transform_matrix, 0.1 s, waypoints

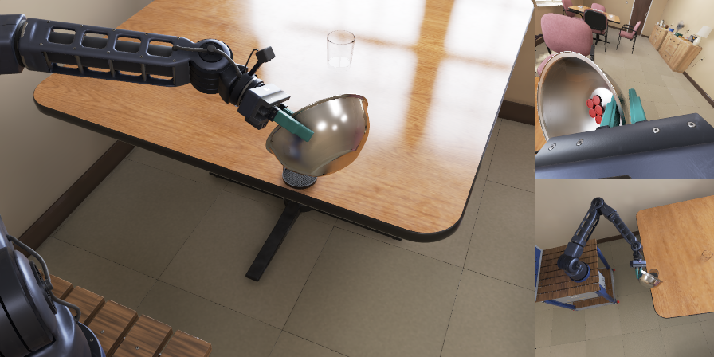R 670 -296 1010, -13 -94 -31, -89 -2 45, 16. Camera -33 -569 1633, 64 32 -70, 43 -90 -3
matrix: 0.427 -0.894 -0.134 0.670 -0.336 -0.019 -0.942 -0.296 0.840 0.447 -0.308 1.010; gripper: 0.016

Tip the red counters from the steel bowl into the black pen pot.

matrix: 0.543 -0.823 -0.164 0.692 -0.201 0.063 -0.978 -0.269 0.815 0.564 -0.132 1.026; gripper: 0.000
